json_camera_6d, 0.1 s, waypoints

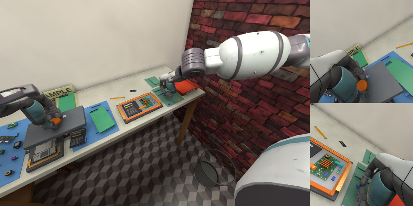R 66 -48 614, 0 71 70, -48 -61 63, 0, tips 24 45 133, 28 69 136, 9 54 81. L -360 63 378, 1 69 72, 53 61 -59, 28, tips 21 -34 153, 34 -82 154, 9 -82 155. Base. Camera 429, 0 -71 -70
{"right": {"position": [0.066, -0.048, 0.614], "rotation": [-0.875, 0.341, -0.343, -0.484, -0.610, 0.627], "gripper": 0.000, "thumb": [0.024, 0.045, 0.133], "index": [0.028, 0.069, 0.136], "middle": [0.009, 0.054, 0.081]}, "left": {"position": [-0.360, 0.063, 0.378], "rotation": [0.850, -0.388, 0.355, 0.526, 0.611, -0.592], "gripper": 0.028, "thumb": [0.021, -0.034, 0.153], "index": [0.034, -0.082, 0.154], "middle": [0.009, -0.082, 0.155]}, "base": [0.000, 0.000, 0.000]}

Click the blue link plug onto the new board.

{"right": {"position": [0.018, -0.031, 0.586], "rotation": [-0.874, 0.345, -0.342, -0.486, -0.612, 0.624], "gripper": 0.000, "thumb": [0.025, 0.050, 0.131], "index": [0.028, 0.064, 0.133], "middle": [0.009, 0.055, 0.079]}, "left": {"position": [-0.360, 0.063, 0.378], "rotation": [0.850, -0.389, 0.355, 0.526, 0.611, -0.592], "gripper": 0.012, "thumb": [0.022, -0.045, 0.151], "index": [0.033, -0.077, 0.153], "middle": [0.009, -0.078, 0.153]}, "base": [0.000, 0.000, 0.000]}
